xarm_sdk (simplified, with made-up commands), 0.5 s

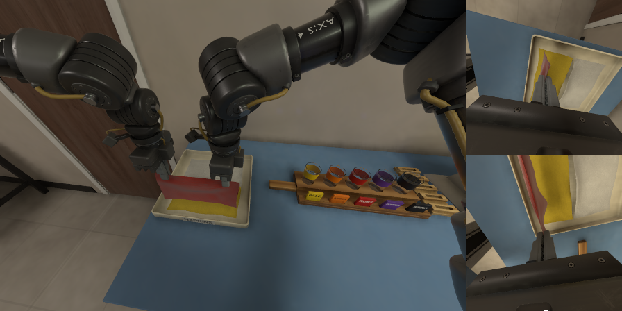R 403 21 995, 0 0 -100, 99 -14 0, 2. L 427 199 995, 0 0 -100, 99 -14 0, 2. Base. Head 0 43. Camera 133 1 1345, 73 0 -68, 0 -100 0
right.set_servo_cartesian([402.9, 21.1, 994.9, 180.0, -0.2, 81.9])
right.set_gripper_position(15)
left.set_servo_cartesian([426.9, 198.8, 995.0, -179.8, 0.0, 82.2])
left.set_gripper_position(15)
base.move(0.0, 0.0, 0.0)
head.move(0.1, 43.0)

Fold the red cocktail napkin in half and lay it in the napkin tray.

right.set_servo_cartesian([403.1, 20.6, 994.9, 180.0, -0.2, 81.9])
right.set_gripper_position(0)
left.set_servo_cartesian([427.1, 199.0, 994.8, -179.8, 0.0, 82.2])
left.set_gripper_position(0)
head.move(-0.1, 43.0)
